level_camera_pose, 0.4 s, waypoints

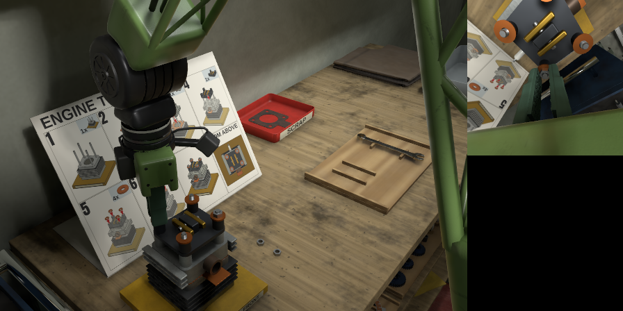R -116 444 521, 0 100 0, 35 0 -94, 13. Base. Camera 614, -1 54 84, 100 1 0
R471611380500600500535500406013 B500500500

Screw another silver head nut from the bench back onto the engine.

R471610380500600500535500406028
